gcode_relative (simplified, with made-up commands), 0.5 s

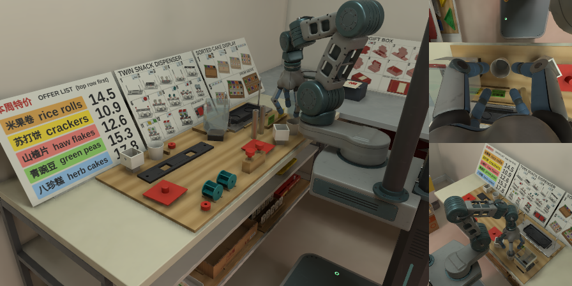R 367 -121 118, -6 -14 -99, 71 69 -14, 68, tips 0 -44 157, 43 0 158, 0 43 158, -43 0 158. Base. Camera -133 1082 607, 52 -72 -45, -81 -59 2

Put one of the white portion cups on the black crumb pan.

G91 G1 X-6.8 Y-3.6 Z-24.3 A-0.2 B0.1 C0.0 S67.8
